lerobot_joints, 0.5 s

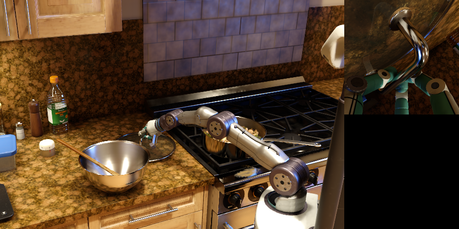R joints 22 64 45 17 -17, 701 -255 65, 76 -30 -58, 63 7 78, 2, tips 0 -13 123, 5 3 123, -3 2 124. Torso joints 596. Camera 57 1239 869, 30 -87 -40, -94 -33 2
{"j1.pos": 21.8, "j2.pos": 63.8, "j3.pos": 44.9, "j4.pos": 16.8, "j5.pos": -17.1, "grip.pos": 2, "thumb_x.pos": 0.0, "thumb_y.pos": -13.5, "thumb_z.pos": 122.5, "index_x.pos": 5.1, "index_y.pos": 2.9, "index_z.pos": 122.8, "middle_x.pos": -3.1, "middle_y.pos": 1.8, "middle_z.pos": 123.6, "t1.pos": 596.5}

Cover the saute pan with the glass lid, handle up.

{"j1.pos": 22.3, "j2.pos": 63.5, "j3.pos": 39.4, "j4.pos": 22.6, "j5.pos": -17.1, "grip.pos": 7, "thumb_x.pos": 0.0, "thumb_y.pos": 0.8, "thumb_z.pos": 114.6, "index_x.pos": -12.5, "index_y.pos": -7.1, "index_z.pos": 109.0, "middle_x.pos": 17.7, "middle_y.pos": -10.4, "middle_z.pos": 107.1, "t1.pos": 596.7}
